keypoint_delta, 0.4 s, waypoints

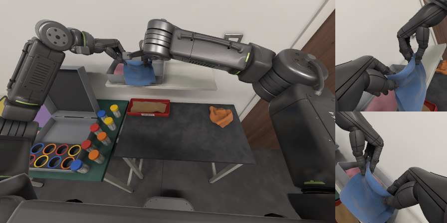R -87 251 443, -19 93 31, -24 -35 91, 2, tips 13 29 106, 17 43 106, 5 43 107, -11 38 102, -24 50 91. L -166 253 450, 39 91 13, -55 34 -76, 0, tips 16 -38 105, 23 -48 107, 3 -40 105, -11 -38 102, -23 -40 92. Base. Camera 709, 0 78 63, 100 0 0

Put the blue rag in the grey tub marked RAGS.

R496559617521506487521512479t502528487i499484493m499491495r500500500l500500500 L513560617485506482486509483t500476488i493519493m501505497r500499500l500499500 B500500500
